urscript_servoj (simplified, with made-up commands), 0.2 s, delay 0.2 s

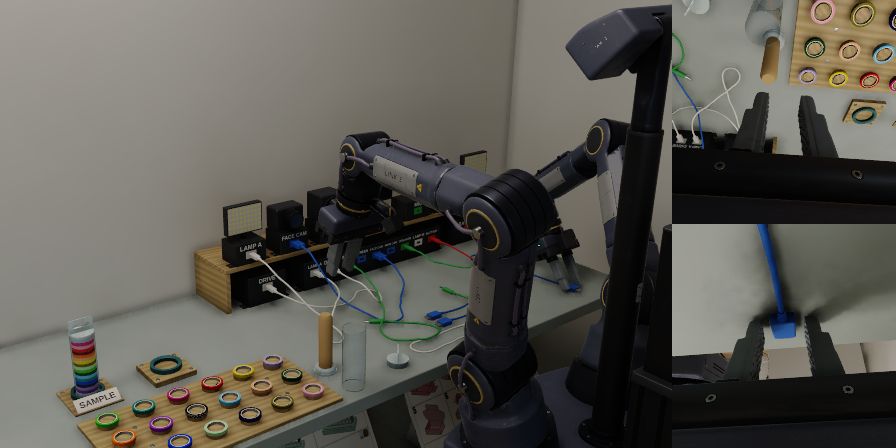R joints 18 36 -9 83 -25 88 167, 367 -419 816, -57 1 -82, -1 -100 0, 34. L joints -1 -18 4 108 -20 74 4, 338 289 1047, 31 -1 -95, 1 100 0, 25. Torso joints 398. Base. Camera -702 1105 1593, 74 -58 -34, -61 -79 0
right: servoj([0.3069, 0.6352, -0.1575, 1.4436, -0.4295, 1.5319, 2.9218])
right: rq_move(177)
left: servoj([-0.0211, -0.3108, 0.0615, 1.8781, -0.3478, 1.2883, 0.0706])
left: rq_move(197)
set_torso([0.398])
set_base([0.000, 0.000, 0.0000])

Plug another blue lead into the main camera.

right: servoj([0.3074, 0.6388, -0.1581, 1.4392, -0.4290, 1.5331, 2.9208])
right: rq_move(255)
set_base([0.000, 0.000, 0.0001])
